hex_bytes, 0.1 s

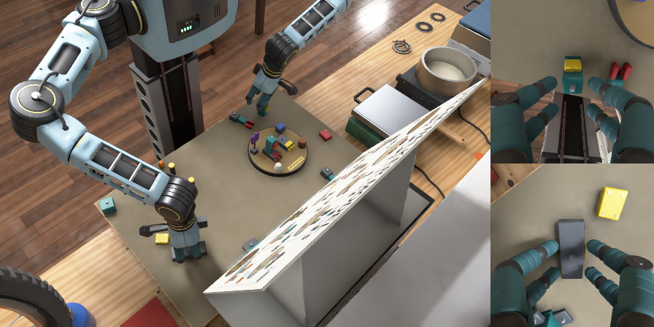R -119 883 386, 0 100 0, -22 0 98, 31, tips 19 -23 131, 19 24 132, -19 23 131, -19 -24 131. L 60 867 861, -22 97 14, -52 0 -85, 34, tips 18 25 131, 19 -25 131, -19 -25 131, -19 25 131. Base. Camera 1796, 2 81 58, 100 -2 0

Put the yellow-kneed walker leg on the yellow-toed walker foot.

800800800800800800B8A8008008008008008008008008008008008008037FD800800800800B24800800800800800800800800800800800800800800800
